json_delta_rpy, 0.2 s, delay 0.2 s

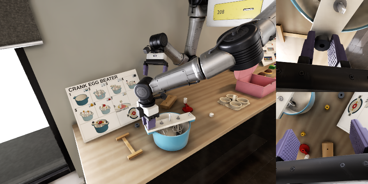R 414 -177 282, 41 29 -87, 58 -82 0, 94. L 568 -17 131, 0 0 -100, 2 100 0, 26. Base. Camera 837 458 555, -40 -81 -44, -87 49 -11

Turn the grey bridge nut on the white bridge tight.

{"left": {"position": {"x": 0.1, "y": -0.2, "z": -0.3}, "rotation": {"roll": 0.0, "pitch": 0.0, "yaw": -2.8}, "grip": 0.40}}
